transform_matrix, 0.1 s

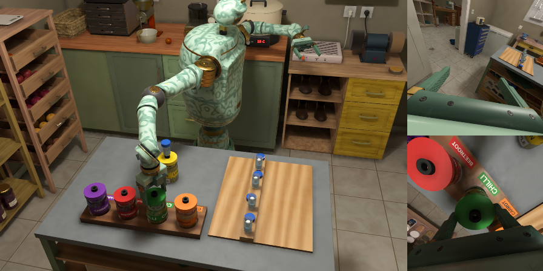R 93 -802 144, -1 0 -100, 32 95 0, 82. L 433 375 266, 61 -72 -34, -76 -65 1, 110. Base. Camera 689 -1646 1125, -34 74 -58, 92 39 -3
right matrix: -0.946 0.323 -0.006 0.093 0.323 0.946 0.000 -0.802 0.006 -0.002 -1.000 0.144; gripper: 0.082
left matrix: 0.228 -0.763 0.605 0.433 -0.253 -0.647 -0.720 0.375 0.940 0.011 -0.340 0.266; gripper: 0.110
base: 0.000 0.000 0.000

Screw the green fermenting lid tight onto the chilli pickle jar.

right matrix: -0.946 0.323 -0.006 0.093 0.323 0.946 0.000 -0.802 0.005 -0.002 -1.000 0.135; gripper: 0.072
